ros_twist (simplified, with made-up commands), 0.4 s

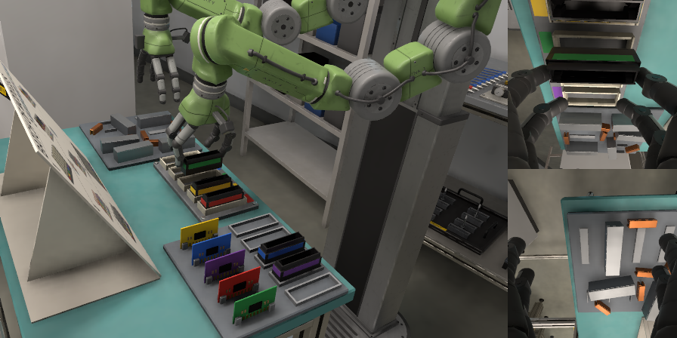R 451 -335 97, 0 0 -100, 0 100 0, 126, tips 18 -74 147, 18 74 147, -18 74 147, -18 -74 147. L 493 -29 78, 0 -24 -97, 100 0 0, 79, tips 18 47 147, 18 -47 147, -18 -34 146, -18 35 146. Base. Camera 890 718 542, -51 -70 -51, -84 54 10

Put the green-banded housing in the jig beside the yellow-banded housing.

right_twist: {linear: {x: 0.000, y: 0.001, z: 0.000}, angular: {x: 0.00, y: 0.00, z: 0.00}}
right_gripper: {position: 0.126}
right_thumb: {thumb_x: 0.000, thumb_y: 0.000, thumb_z: 0.000}
right_index: {index_x: 0.000, index_y: 0.000, index_z: 0.000}
right_middle: {middle_x: 0.000, middle_y: 0.000, middle_z: 0.000}
right_ring: {ring_x: 0.000, ring_y: 0.000, ring_z: 0.000}
left_twist: {linear: {x: 0.000, y: -0.006, z: -0.023}, angular: {x: 0.01, y: -0.01, z: 0.00}}
left_gripper: {position: 0.063}
left_thumb: {thumb_x: 0.000, thumb_y: 0.000, thumb_z: 0.000}
left_index: {index_x: 0.000, index_y: 0.000, index_z: 0.000}
left_middle: {middle_x: 0.000, middle_y: 0.000, middle_z: 0.000}
left_ring: {ring_x: 0.000, ring_y: 0.000, ring_z: 0.000}
cmd_vel: {linear: {x: 0.000, y: 0.000}, angular: {z: 0.000}}
